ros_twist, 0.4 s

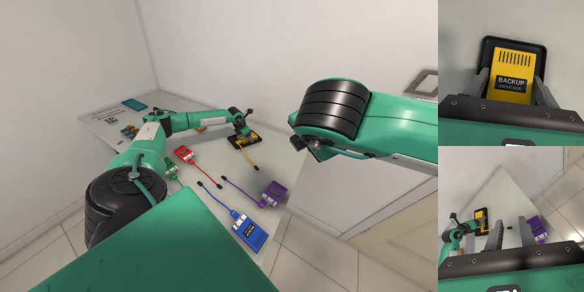R 486 130 325, 68 14 -72, -22 -89 -39, 28. L 722 481 20, 51 -14 -85, -28 -96 -1, 78. Camera 111 66 576, 50 56 -66, 75 -67 0

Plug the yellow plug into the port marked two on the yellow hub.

right_twist: {linear: {x: 0.000, y: 0.000, z: 0.000}, angular: {x: 0.00, y: 0.00, z: 0.00}}
right_gripper: {position: 0.028}
left_twist: {linear: {x: -0.028, y: 0.008, z: 0.047}, angular: {x: 0.00, y: 0.00, z: 0.00}}
left_gripper: {position: 0.078}
